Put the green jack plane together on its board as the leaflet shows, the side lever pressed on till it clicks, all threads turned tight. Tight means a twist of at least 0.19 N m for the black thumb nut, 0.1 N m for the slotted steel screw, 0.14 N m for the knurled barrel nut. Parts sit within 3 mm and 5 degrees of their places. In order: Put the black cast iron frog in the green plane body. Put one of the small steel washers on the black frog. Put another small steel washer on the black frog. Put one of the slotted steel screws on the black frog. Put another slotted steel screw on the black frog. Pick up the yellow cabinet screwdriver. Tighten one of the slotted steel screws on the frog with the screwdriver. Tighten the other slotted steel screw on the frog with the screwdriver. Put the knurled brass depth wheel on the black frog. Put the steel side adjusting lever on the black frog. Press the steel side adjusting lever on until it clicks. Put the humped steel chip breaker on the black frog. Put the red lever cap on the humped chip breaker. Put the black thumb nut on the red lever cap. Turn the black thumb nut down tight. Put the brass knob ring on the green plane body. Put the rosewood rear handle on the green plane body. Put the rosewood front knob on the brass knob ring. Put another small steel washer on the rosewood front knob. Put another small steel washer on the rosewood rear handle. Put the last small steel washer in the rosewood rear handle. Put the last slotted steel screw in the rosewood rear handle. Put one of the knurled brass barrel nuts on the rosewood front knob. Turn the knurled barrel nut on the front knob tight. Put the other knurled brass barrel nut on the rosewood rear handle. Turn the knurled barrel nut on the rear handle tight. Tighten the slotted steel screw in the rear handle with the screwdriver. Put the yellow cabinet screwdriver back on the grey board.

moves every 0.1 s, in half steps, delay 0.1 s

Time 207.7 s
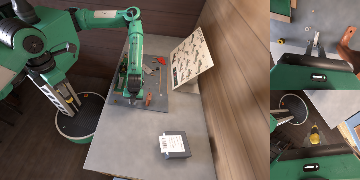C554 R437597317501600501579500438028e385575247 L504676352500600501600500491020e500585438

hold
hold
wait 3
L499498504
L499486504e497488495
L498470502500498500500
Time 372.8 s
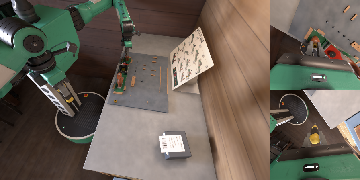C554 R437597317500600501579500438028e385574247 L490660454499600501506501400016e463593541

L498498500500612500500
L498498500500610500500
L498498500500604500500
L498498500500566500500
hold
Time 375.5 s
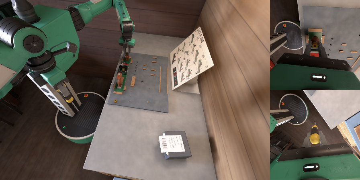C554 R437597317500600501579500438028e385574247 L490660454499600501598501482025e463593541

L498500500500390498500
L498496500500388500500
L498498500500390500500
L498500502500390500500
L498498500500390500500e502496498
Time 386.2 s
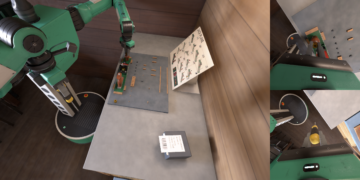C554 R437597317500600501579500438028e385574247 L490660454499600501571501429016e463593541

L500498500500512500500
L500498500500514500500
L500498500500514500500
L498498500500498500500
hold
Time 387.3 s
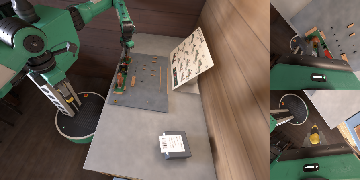C554 R437597317500600501579500438028e385574247 L490660454499600501561501421016e463593541

L500498500500534500500
L500498500500534500500
L498498500500532500500
L498498500500520500500
hold
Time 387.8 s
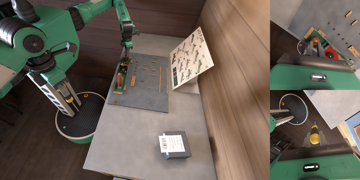C554 R437597317500600501579500438028e385574247 L490660454499600501536501407016e463593541

hold
L498498500500502500512
hold
hold
hold
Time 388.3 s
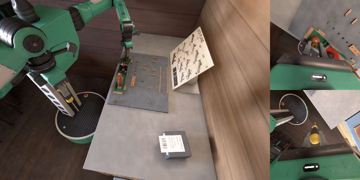C554 R437597317500600501579500438028e385574247 L490660454499600501535501406028e463593541

L498496502
L498486502
L498472502500498500500
L498452500500494500500
L497440493500490500500e503476497
L493448468500480500500
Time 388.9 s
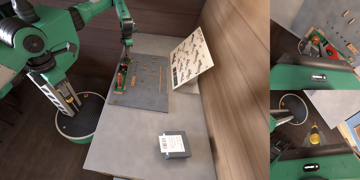C554 R437597317500600501579500438028e385574247 L490654454499600501537501407028e462592541

L489464436500468498500
L486482405500460500500
L480494385500454500500
L478500376500450500500e590456380
L476500374500448500500
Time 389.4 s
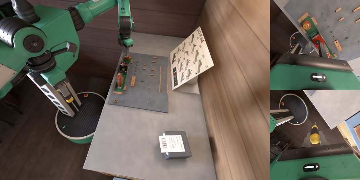C554 R437597317500600501579500438028e385574247 L488646434499600501564501423028e478583526

L477498372500448500500
L477498372498448500500
L479498373498448500500e545476358
L479500373498446500500e535478360
L478500374498446498500e522484362
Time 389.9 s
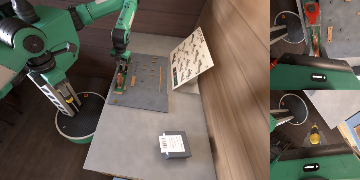C554 R437597317500600501579500438028e385574247 L482646399499600502593501463028e496574488

L479500373498446498500e512488359
L479500373498448500500e503492365
L480506377498448500500e495500372
L483538400498452500500e495518394
L488570426498458500500e497536413
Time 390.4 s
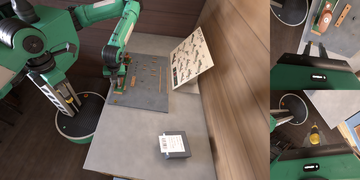C554 R437598317500600501579500438028e385574247 L477647364500600502599500513028e499570451

L496586462498470500500e500546443
L500582490498482500500
L502558502498490500500
L501534504
L499516504498498500500
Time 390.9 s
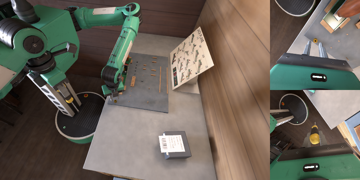C554 R437597317500600501579500438028e385574247 L476668354499600502593500537028e499581437

hold
hold
hold
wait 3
L499500504
hold
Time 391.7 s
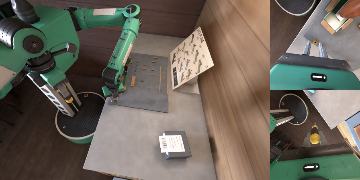C554 R437597317500600501579500438028e385574247 L476669354499600501593500538028e500582437

L499498504
hold
hold
L500504502
L500512502
L500520502500502500500
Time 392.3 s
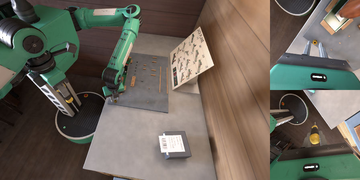C554 R437597317500600501579500438028e385574247 L476670354499600501593500538028e500582437

L500524502
L498520502
L498514502
hold
L499500504
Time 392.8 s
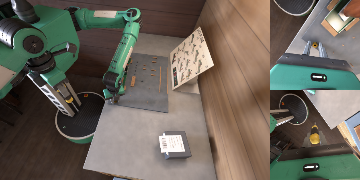C554 R437597317500600501579500438028e385574247 L476675354499600501593500537028e500586436

hold
hold
hold
L498498502500500500472
hold
hold
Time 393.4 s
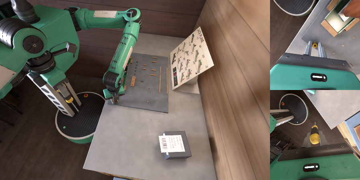C554 R437597317500600501579500438028e385574247 L476675354499600501593500537017e500586436

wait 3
L500492502
L499482504
L499464504500494498500e497476503
L500444502500484498500e495464505
L498424502500472500500e492454508
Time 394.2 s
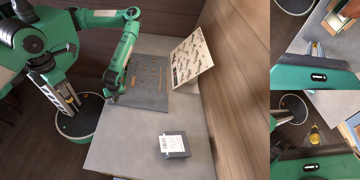C554 R437597317500600501579500438028e385574247 L476672354500600501592500539017e500583437

L498406502500460500500e489444512
L500398508502446500500e488440518
L502406521502432500500e488440528
L502430535500422500500e489448539
L505464550500420500500e494462548
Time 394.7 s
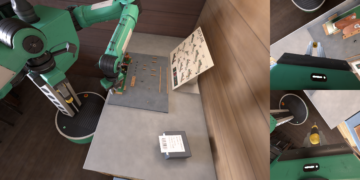C554 R437597317500600501579500438028e385574247 L476647356499600502566499575017e497567442

L508484557500418500500e495470550
L508494559500420500500e495474552
L507498561500420498500e493476552
L505498561500418498500e491476551
L505496561500420500500e489476551
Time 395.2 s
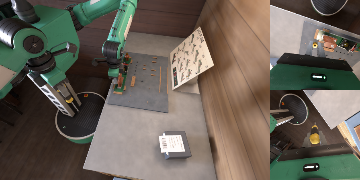C554 R437598317500600501579500438028e385574247 L478643372499600501488499599017e494556459

L507496561500420500500e488476553
L508498557500428498500e488478546
L506498546500440498500e488482536
L503498533500456500500e490490526
L501498523500470500500
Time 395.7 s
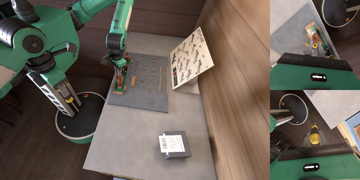C554 R437597317500600501579500438028e385574247 L480642385499600501433499574017e491551469

L501498513500484500500
hold
hold
hold
L497498503
hold
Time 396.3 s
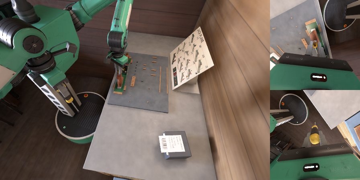C554 R437597317500600501579500438028e385574247 L481642388499600501422499563017e490550472

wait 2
L500502502
L500506502
L502508502
L502510502
L500510502
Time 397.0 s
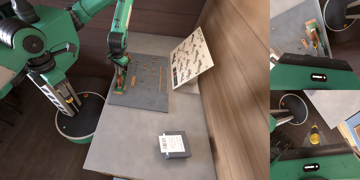C554 R437597317500600501579500438028e385574247 L481643388499600501422499563017e490550472

L498510502
L500498502
hold
hold
hold
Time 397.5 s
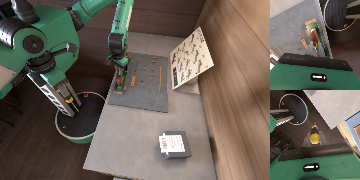C554 R437597317500600501579500438028e385574247 L481645388499600501422499563017e491551472

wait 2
L498498502498498500500
L498500502
L497502503
L497506503
L497508503
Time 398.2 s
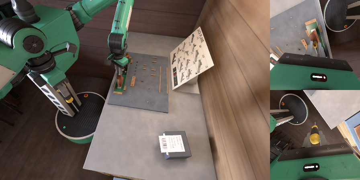C554 R437597317500600501579500438028e385574247 L481645388499600500422499562017e491551472

L497506503
L498498502
hold
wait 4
L498498502498546502500
L498498502498594502500e516532512
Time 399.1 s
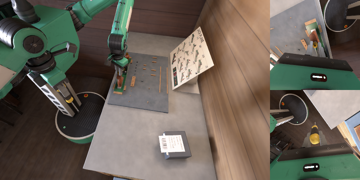C554 R437597317500600501579500438028e385574247 L481646388499600500422499562017e491552472

L497498503500610500500
L498498502500612500500
L498498502498610500500e513532507
L497498503498612500500
L497498503500612500500e511528505
